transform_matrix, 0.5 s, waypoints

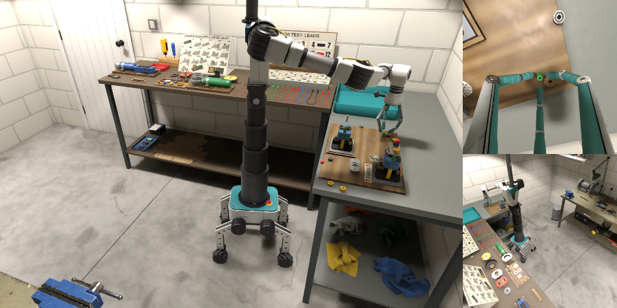R 660 -13 898, 0 0 -100, 91 41 0, 34, tips 0 -23 199, 20 12 200, -20 12 199. Base. Camera 22 -1445 1658, -9 83 -54, 100 9 -2
matrix: -0.411 0.912 -0.004 0.660 0.912 0.411 -0.003 -0.013 -0.001 -0.005 -1.000 0.898; gripper: 0.034; thumb: 0.000 -0.023 0.199; index: 0.020 0.012 0.200; middle: -0.020 0.012 0.199
base: 0.000 0.000 0.000

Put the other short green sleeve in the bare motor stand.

matrix: -0.410 0.912 -0.001 0.659 0.912 0.410 -0.003 -0.013 -0.002 -0.002 -1.000 0.877; gripper: 0.017; thumb: 0.000 -0.013 0.199; index: 0.011 0.007 0.200; middle: -0.012 0.007 0.199
base: 0.000 0.001 0.000
